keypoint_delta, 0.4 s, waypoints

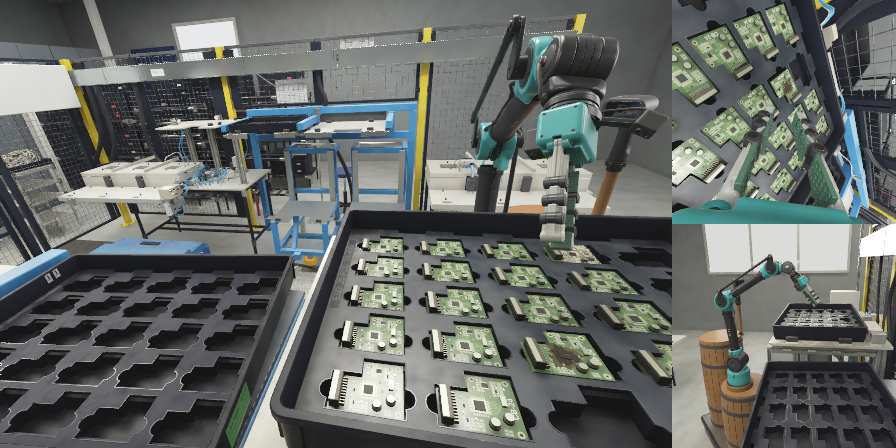R 277 195 344, -28 75 -60, -71 -58 -40, 29. Camera 1583, -2 44 90, 100 6 0

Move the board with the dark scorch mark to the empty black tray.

R457515452531493485508518513
